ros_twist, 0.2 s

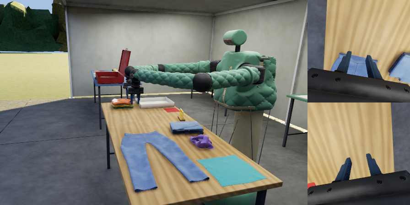R 901 -182 219, 0 10 -99, 100 -1 0, 40. L 902 -9 220, 0 -11 -99, -100 0 0, 39. Base. Camera 1254 1562 644, -29 -92 -25, -96 29 3

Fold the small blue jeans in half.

right_twist: {linear: {x: 0.000, y: -0.012, z: -0.002}, angular: {x: 0.00, y: 0.00, z: 0.00}}
right_gripper: {position: 0.040}
left_twist: {linear: {x: 0.000, y: -0.012, z: 0.000}, angular: {x: 0.00, y: 0.00, z: 0.00}}
left_gripper: {position: 0.039}
cmd_vel: {linear: {x: 0.018, y: 0.314}, angular: {z: 0.00}}
